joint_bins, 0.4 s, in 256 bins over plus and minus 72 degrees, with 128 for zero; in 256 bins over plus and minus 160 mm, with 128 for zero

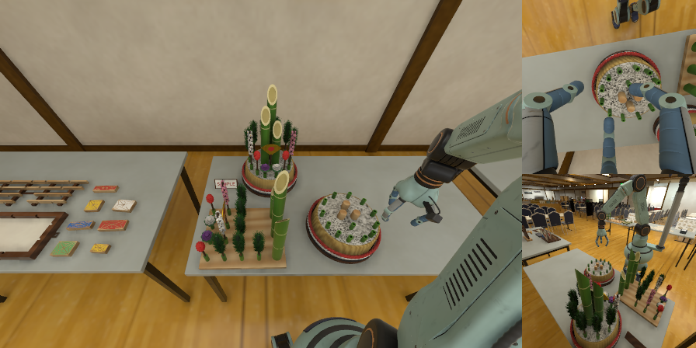R joints 41 13 117 4 47 -87, 301 -268 291, -3 1 -100, 74 68 -1, 71, tips 0 -49 147, 36 20 147, -35 20 146. Torso joints 305. Base. Camera 48 198 817, 67 -11 -73, -16 -99 0

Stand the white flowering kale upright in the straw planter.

105 111 128 127 145 157 69 128 136 126 119 123 126 137 123 126 128 128 128 128
